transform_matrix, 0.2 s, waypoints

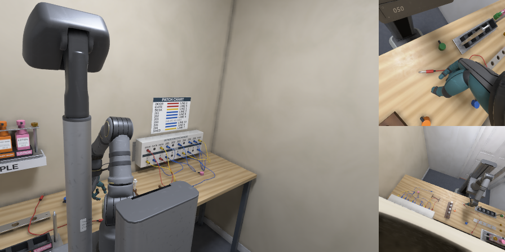R 394 -66 132, 4 -56 -83, -22 81 -55, 15, tips 13 20 105, 13 58 105, 5 37 62. Base. Camera -524 285 777, 70 -67 -26, -66 -74 11
matrix: -0.974 -0.221 0.038 0.394 -0.205 0.806 -0.555 -0.066 0.092 -0.549 -0.831 0.132; gripper: 0.015; thumb: 0.013 0.020 0.105; index: 0.013 0.058 0.105; middle: 0.005 0.037 0.062
base: 0.000 0.000 0.000

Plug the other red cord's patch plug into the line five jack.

matrix: -0.851 -0.522 -0.054 0.396 -0.423 0.742 -0.521 -0.047 0.312 -0.420 -0.852 0.115; middle: 0.005 0.037 0.063
